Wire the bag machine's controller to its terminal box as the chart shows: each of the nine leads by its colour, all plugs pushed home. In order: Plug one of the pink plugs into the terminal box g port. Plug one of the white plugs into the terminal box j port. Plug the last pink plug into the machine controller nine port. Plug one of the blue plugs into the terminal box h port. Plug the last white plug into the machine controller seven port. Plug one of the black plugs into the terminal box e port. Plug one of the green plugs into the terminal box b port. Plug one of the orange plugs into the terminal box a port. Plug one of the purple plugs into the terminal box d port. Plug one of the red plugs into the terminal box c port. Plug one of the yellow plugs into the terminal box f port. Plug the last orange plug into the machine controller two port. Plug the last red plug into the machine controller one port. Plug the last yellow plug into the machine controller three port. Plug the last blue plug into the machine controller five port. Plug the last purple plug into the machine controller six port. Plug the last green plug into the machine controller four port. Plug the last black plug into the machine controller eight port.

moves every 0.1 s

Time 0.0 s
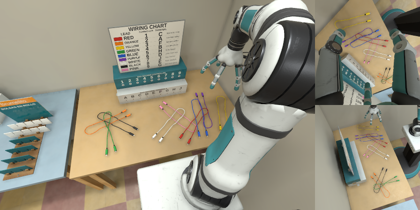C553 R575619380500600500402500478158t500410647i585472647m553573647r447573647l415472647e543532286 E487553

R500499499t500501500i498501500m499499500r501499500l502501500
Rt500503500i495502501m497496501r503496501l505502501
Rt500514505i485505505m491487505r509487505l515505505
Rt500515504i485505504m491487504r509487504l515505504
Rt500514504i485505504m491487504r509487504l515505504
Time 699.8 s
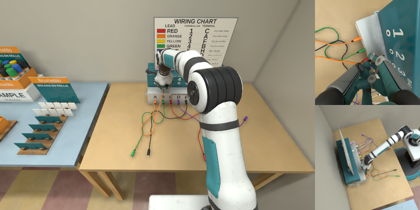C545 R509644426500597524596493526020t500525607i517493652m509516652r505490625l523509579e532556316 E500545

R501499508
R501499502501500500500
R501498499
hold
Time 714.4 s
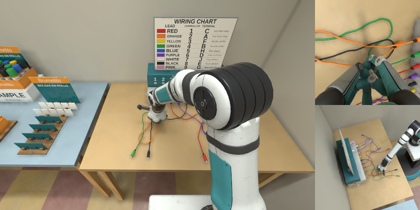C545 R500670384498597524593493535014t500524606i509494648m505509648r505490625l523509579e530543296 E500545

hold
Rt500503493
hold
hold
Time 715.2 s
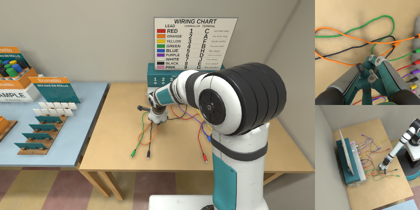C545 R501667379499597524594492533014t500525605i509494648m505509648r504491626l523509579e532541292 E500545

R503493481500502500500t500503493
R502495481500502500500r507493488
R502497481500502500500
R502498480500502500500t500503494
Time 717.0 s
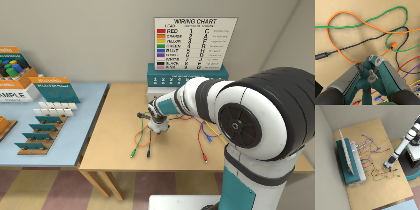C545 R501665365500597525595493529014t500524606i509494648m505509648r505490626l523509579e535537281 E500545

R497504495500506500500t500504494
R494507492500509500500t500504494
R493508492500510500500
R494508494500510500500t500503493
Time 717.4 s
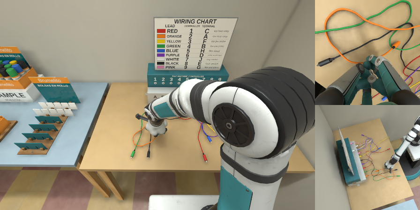C545 R499668362503597524598492517014t500525605i509494648m505509648r504491626l523509580e533537282 E500545

R494509495500509500500
R494510496500509501500
R493510496500509501500
R494510497500509500500t500504494
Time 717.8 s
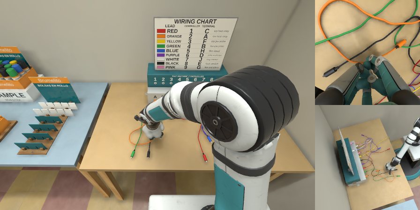C545 R496673361506597523600493503014t500524606i509494648m505509648r505490626l523509579e529539285 E500545

R495509497500508500500t500504494
R498506498500506500500
R500502499t500503493
hold
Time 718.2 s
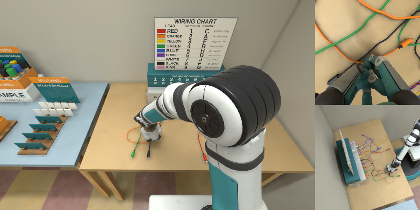C545 R495676360509597522600492494014t500525606i509494648m505509648r504491626l523509580e527540288 E500545

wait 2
Rt500504494
Rt500504494
hold
Rt500503493
hold
Ri501502500m502499499
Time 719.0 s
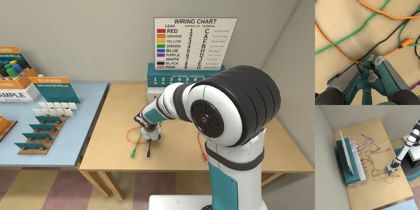C545 R494676360509597523600493494014t500524605i509494648m505509648r505490626l523509579e527540288 E500545

Ri507500501m505504501
Rt500504494
Rt500504494i507500500m505504500
Ri507499500m505505500
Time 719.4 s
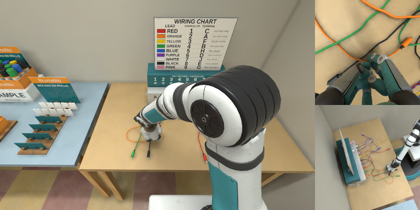C545 R494676360509597523600493494018t500525605i516495648m509513648r504491626l523509580e527540288 E500545

Rt500503493i506498500m504505500
Ri506498500m504505500
Ri506498500m504505499
Ri506498499m504505499
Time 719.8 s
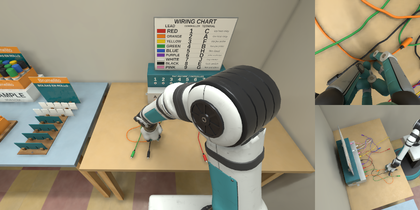C545 R495676360509597523600493494023t500524605i523492648m514519648r505490626l523509579e527540288 E500545

Ri506498499m504505499
Rt500504494i503499499m502503499
Rt500504494
hold
hold
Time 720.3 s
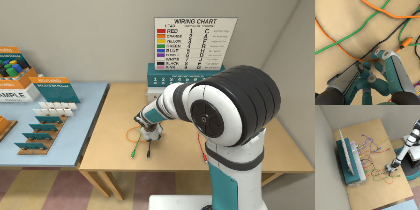C545 R494676360509597523600493494026t500524608i527491647m516523646r505490625l523509579e527540288 E500545

R501493500
R503484501
R508483507502498500500
R514489516503496499500
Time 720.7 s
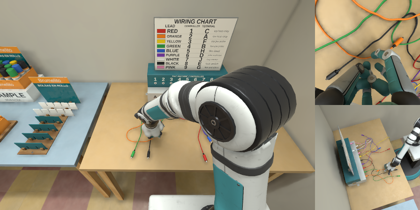C545 R497671363508597524600492496026t500524606i527491647m516523646r505490626l523509579e529539285 E500545

R518496521503496499500
R519499523503496499500
R519499523503495499500
R519499522503495499500
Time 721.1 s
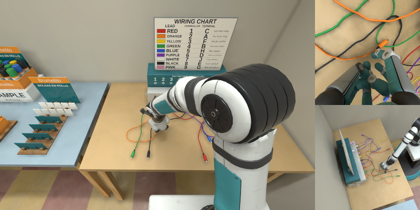C545 R505671373508595529600491503026t500524607i527491647m516523646r505490626l523509579e531540288 E500545

R517498520503496499500
R514498516503497500500
R509499510502498500500
R504499503
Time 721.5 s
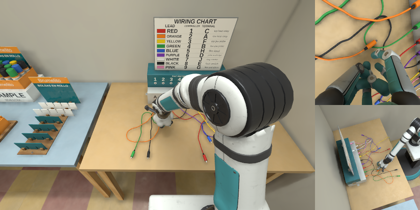C545 R509670379507595532599490507026t500524606i527491647m516523646r505490626l523509579e533541291 E500545

hold
hold
hold
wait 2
R494502499499497500500
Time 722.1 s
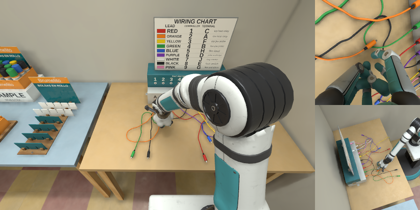C545 R509670379507594532599490507026t500524607i527491647m516523646r505490625l523509579e533541291 E500545

R487505498497494500500
R483508498497493501500
R484509498497494501500
R491510499498496501500
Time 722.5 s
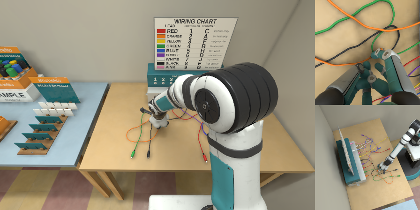C545 R503674379504596528598491516026t500524606i527491647m516523646r505490626l523509579e530543294 E500545

R497510500
R501508501
R501504502500500500500
R501501503
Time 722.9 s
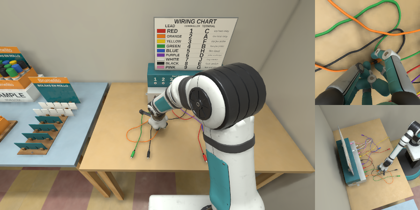C545 R502678380503596527598492518026t500524607i527491647m516523646r505490626l523509579e529544297 E500545

R501499503
hold
hold
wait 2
Ri494502501m496495501
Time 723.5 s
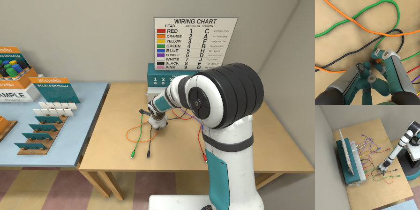C545 R502678381503596527598492518026t500524606i527491647m516523646r505490626l523509579e528545298 E500545

hold
Ri494502501m496495501
Ri494502500m496495500
Ri494502500m496494500
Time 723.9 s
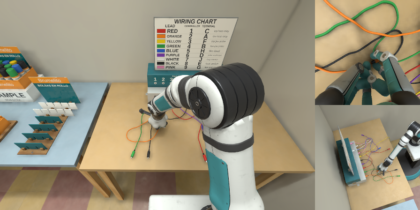C545 R502677381503596528598492518022t500524607i524492649m512518648r505490625l523509579e529544298 E500545

Ri494502500
Ri494502500m497494499
Ri494503500m497494499
Ri494503500m498494499
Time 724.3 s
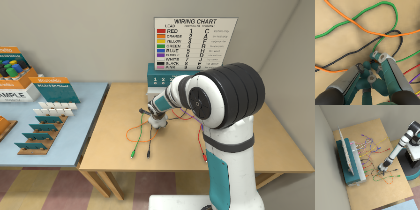C545 R501677381503596528598492518018t500524606i522492651m509513648r505490626l523509579e529544298 E500545

Rm498493499
Ri494504499m499493499
Ri492505498m500492499
Rm501491498
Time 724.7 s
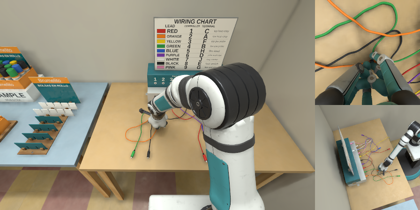C545 R501677381503596529598492518015t500524607i521493652m506509648r505490626l523509579e529544298 E500545

hold
hold
Rm498502499
Rm498504499
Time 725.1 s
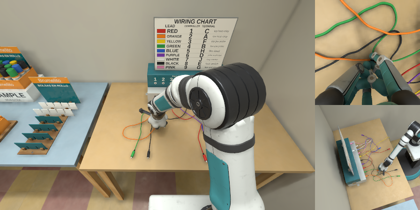C545 R501677381503596529598492518012t500524606i520493652m505505647r504490626l523509579e529544298 E500545

Rt500503493m498506500
R503502498t500503493
Rm501500500
R503501498t500504494m502497500
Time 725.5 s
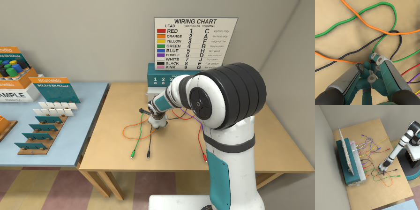C545 R501676381503596528598492518015t500524606i519494652m503510647r505490626l523509579e529544297 E500545

R502500497
Rt500504494m501496500
Ri494503498m501495500
R501499499m502493499
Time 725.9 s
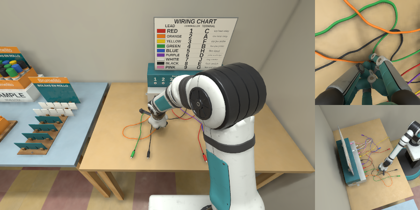C545 R502677380503596528598492518013t500525606i517495652m504508647r504491626l523509579e529544297 E500545

Rt500503493m503492499
Rt500503493m504491498
Rm505492497
Rt500503494m507495498
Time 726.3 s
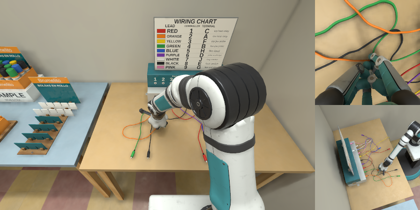C545 R502677380503596527598492518011t500524606i518493652m504504647r505490626l523509579e529544297 E500545

hold
hold
hold
Rt500503493i504499500m504506501
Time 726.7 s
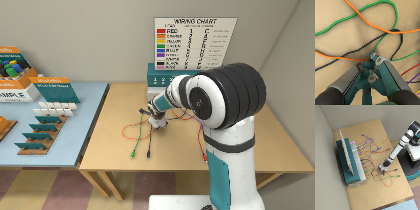C545 R502677380503596527598492518012t500524605i519493653m505504646r504490626l523509580e529544297 E500545

Ri506498500m503506501
Ri506498500m502507500
Rt500504494i506498500m502507501
Rt500504494i506498500m503506500
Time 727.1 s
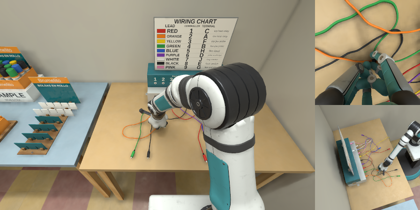C545 R502677380503596527598492518016t500524606i524491652m508511646r505490626l523509579e529544297 E500545

Rt500504494i507498500m504505500
Ri507499499m505505500
Ri506499499m504505500
Rm505506500
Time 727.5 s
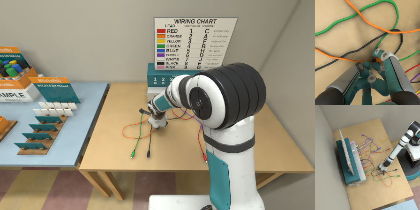C545 R502677380503596527598492518022t500524608i531490652m512517646r505490625l523509579e529544297 E500545

Ri500500498m504506501r507494488
hold
Ri498501498
R501498500500501500500i497501497r507494488
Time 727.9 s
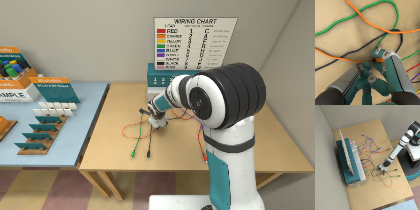C545 R502677380503596527598492518026t500524606i531490650m516522647r505490626l523509579e529544297 E500545

R499494500500509500500i497501497
R496491499500518500500i497501498
R494492499500524500500
R494496500500526500500
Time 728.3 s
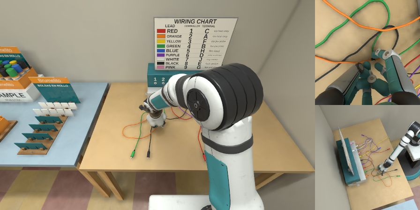C545 R500674381510596526599492494026t500524607i528491647m516522647r505490625l523509579e527544297 E500545

R497499500500517500500
Rr507494488
hold
hold
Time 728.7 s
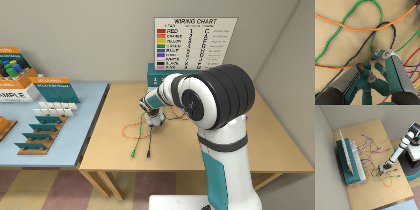C545 R499674381513596524597492479026t500524606i527491647m516522647r505490625l523509579e526545298 E500545

hold
R499503499
R499507499
R500506500
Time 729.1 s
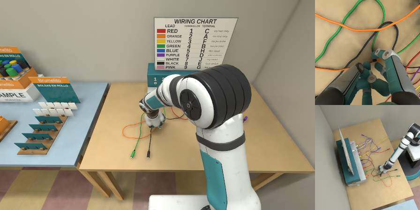C545 R499676381514596524598491480026t500524607i527491647m516522647r505490625l523509579e525546299 E500545

R501503501
R502501502
R503500502
R502499501
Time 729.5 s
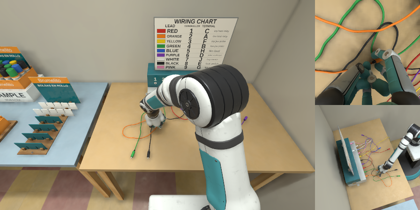C545 R499677382513596524598491480026t500524606i527491647m516523647r505490625l523509579e525547300 E500545

hold
hold
Ri498501500m499499500
Ri494502501m496495500
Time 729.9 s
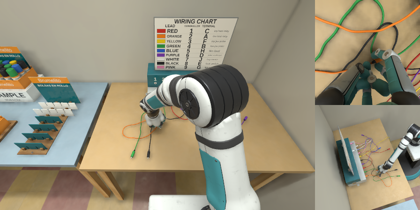C545 R499677382513596524598491480026t500524607i526492647m516522647r505490625l523509579e525547300 E500545

Ri494502501m496495501
Ri494502500m496494500
Ri494502500m496494500
Ri494502500m496494500
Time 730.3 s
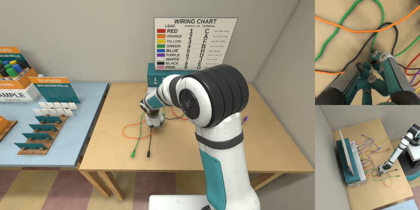C545 R499677382513596524598491480021t500524607i520494648m511516647r505490625l523509579e525547300 E500545

Ri494502500m497494500
Ri494502500m497494500
Ri494502500m497494500
Ri494503499m497494499
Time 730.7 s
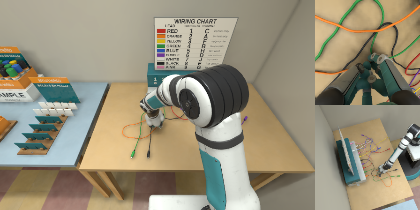C545 R499677382513596524598491480017t500525606i515494649m508512649r505490625l523509579e525547300 E500545

Ri494504499m498494499
Ri495506499m498492498
Ri495508498m499491498
Ri494509497
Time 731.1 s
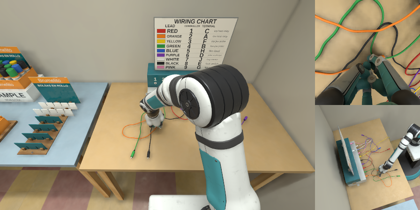C545 R499677382513596524598491480016t500525605i513494650m506511650r505491626l523509579e525547300 E500545

hold
R501498499
R501496500
R501492501
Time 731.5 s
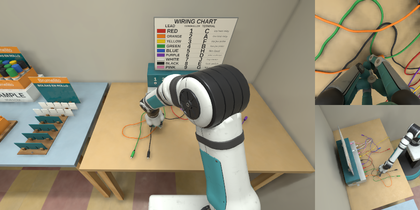C545 R499676382513596524598491480016t500525606i512494650m505511650r505491625l523509579e525547300 E500545

R501489501
R502486502
R502485502
R502488501
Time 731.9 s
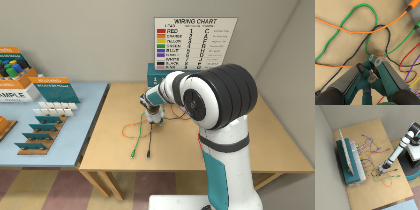C545 R500670383513596524598492480016t500525605i512494650m505511650r505491626l523509579e526545298 E500545

R501493500
hold
hold
hold
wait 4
